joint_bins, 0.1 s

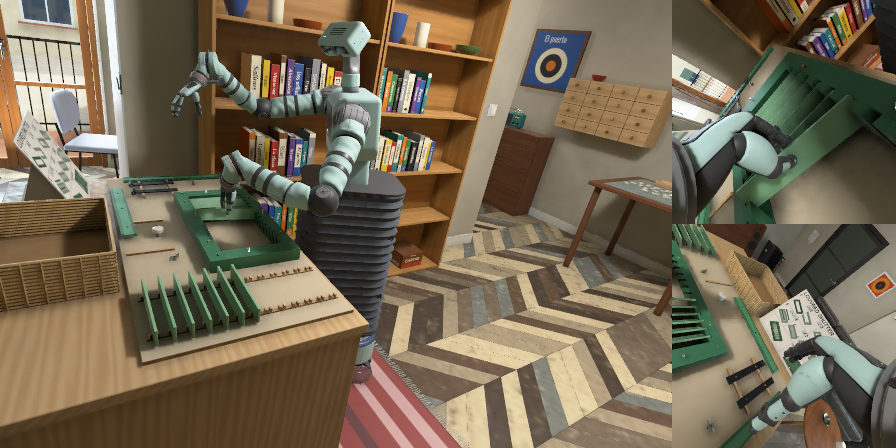R joints 77 17 -16 70 84 -112 32, 612 -26 301, 0 0 -100, 70 72 0, 81, tips 13 -10 103, 18 89 104, 3 90 105. L joints 19 52 -15 109 97 -87 -11, 429 264 53, 1 8 -100, -43 90 7, 1, tips 12 -34 103, 20 -48 106, 5 -47 106. Torso joints 256. Base. Camera 274 1520 600, -15 -90 -40, -99 11 13

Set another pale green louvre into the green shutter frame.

128 128 128 128 128 128 128 255 128 128 128 128 128 128 128 128 128 128 128 128 128 128 128 128 0 127 130 129 129 127 129 128 127 128 128 128 128 128
